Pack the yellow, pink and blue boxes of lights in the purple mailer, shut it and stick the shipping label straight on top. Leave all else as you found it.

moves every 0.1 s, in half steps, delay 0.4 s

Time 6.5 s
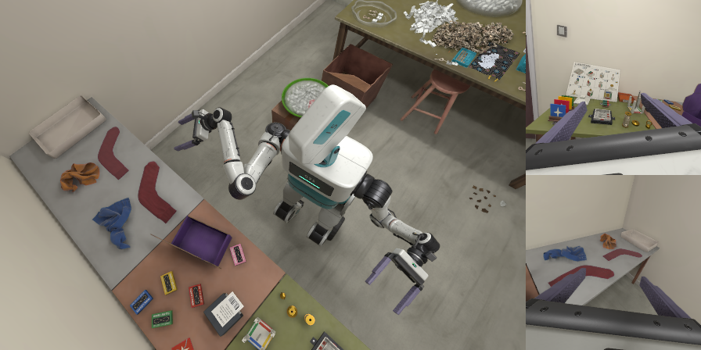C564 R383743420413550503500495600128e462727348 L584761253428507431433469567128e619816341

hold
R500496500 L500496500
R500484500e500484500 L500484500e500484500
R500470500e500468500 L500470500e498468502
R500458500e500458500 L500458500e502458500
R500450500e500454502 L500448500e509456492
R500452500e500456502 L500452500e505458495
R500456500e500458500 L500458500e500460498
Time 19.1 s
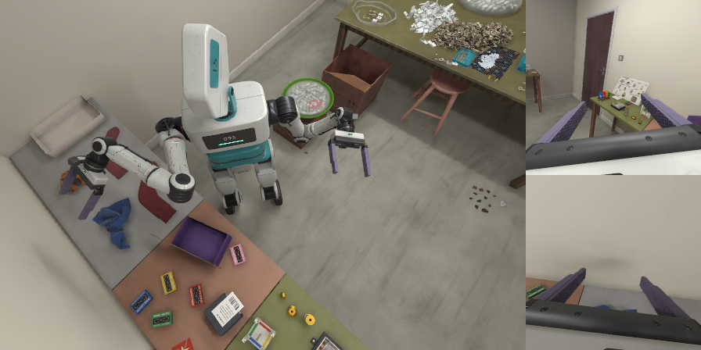C564 R308716326440548437426495567128e414700336 L566732360498509400405470499128e528787447

R516562416491474518500 L429514468519530491500
R514560420491476518500 L427516466517530491500
R513552433493480516500 L418524463515532491500
R509540450495482515500 L412532461513532492500
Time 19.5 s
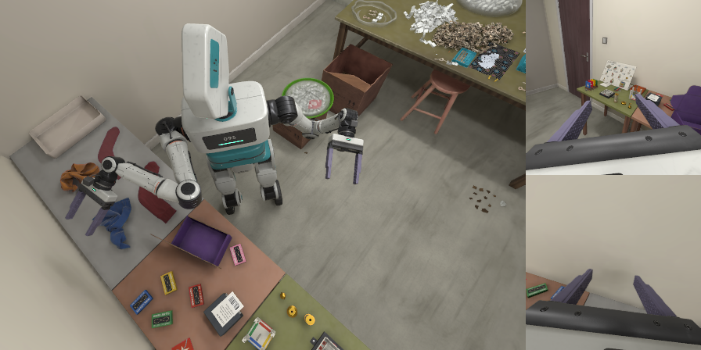C564 R310729309446537425417488554088e417715335 L555736354481525405404476513103e541781449

R505520473504484526500 L411538457510530490500
R503506491518486544500 L411542457508530488500
R502498498530482566500 L413546456504528489500
R500498500539478583500 L413548456503526491500e518490450
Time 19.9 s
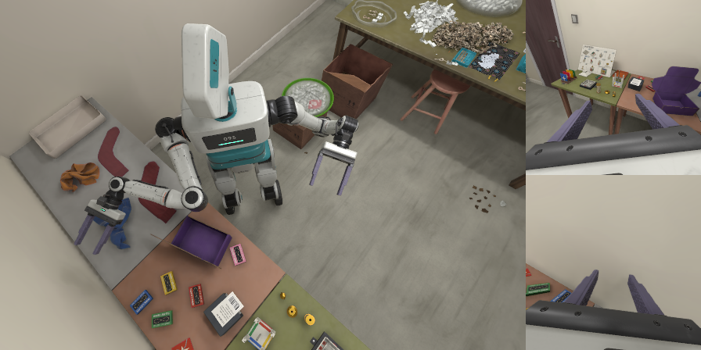C564 R313742292456526414410479539070e416730337 L538740346462540417408479533103e553774445

R500500500541476592500 L413550456503526491500e512496441
R500500500541476594500 L415552456502524489500e505498434
R500500500541476592500 L417552456500524490500e492508430
R498500500541474592500 L417552456498524490500e477518427
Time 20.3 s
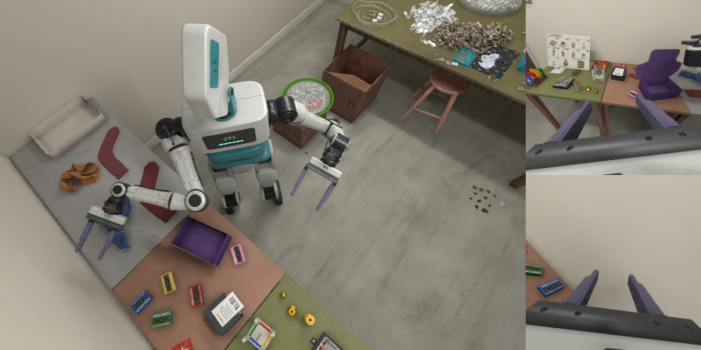C564 R314744288459523412419446523070e415743340 L518750336448549430416484552103e562768438

R500500500542474592500 L417554456498522490500e467522425
R500500500542476592500 L417554456501522492500e461522426
R500498500541476592500 L417554456501522492500e455520427
R500500500541474592500 L417554456498522490500e449518428
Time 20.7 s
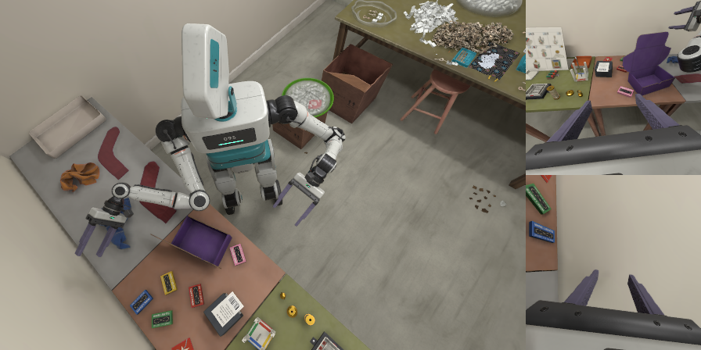C564 R314744288459524412474404487070e409762349 L500761327440555443426489567103e563767423

R498500500541474592500 L417556456498522490500e445514430
R500500500541474592500 L417556456498522490500e441510431
R500500500541474592500 L417554456498522490500e440504433
R500500500542474592500 L417554458501522492500e436500434
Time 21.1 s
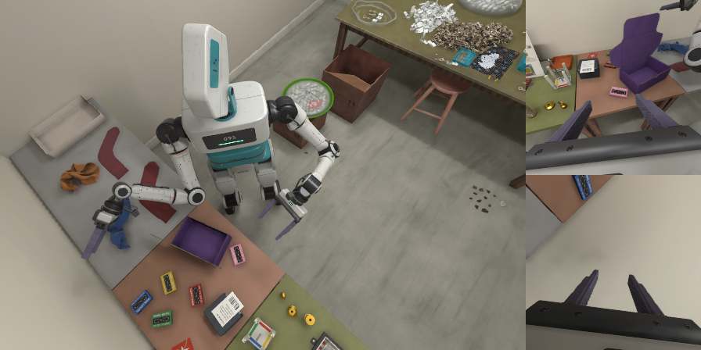C564 R314744288459524412546422457070e396778362 L482774318435560454438493578103e554772407

R500498500542476592500 L419558457499520492500
R500498500541476592500 L424560460499518492500
R500498500541474592500 L440556470499512494500
R500500500541474592500 L460548479497506496500
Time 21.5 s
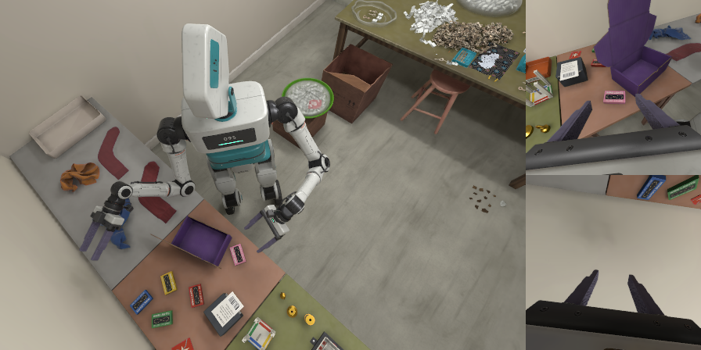C564 R314745288459523412589488456070e378787378 L464787308433565465452497588103e542773392

R498500502541474592500 L478526490
R500500500540476588500 L493506495
R500498500533482571500 L498500498
R500500500523486551500
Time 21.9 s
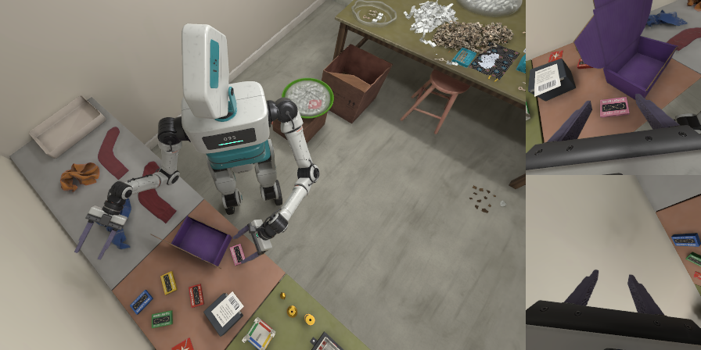C564 R314744288459524412576562481070e355786394 L448801301433570475465499594103e529773381

R500500500513492526500
R500498500503498508500
R500500500
R500500500
